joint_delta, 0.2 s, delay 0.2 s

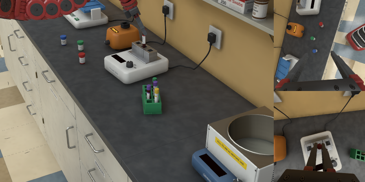R joints 11 22 22 12 10 -32 -163, 600 -628 186, 20 -37 -91, -88 -48 0, 13. L joints 25 22 -33 15 -8 -40 93, 636 -100 270, 12 -41 -91, -87 40 -29, 80. Torso joints 834. Camera -1100 -1074 929, 83 23 -51, 27 -96 -1

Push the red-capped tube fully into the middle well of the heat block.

R501496498498503506504491
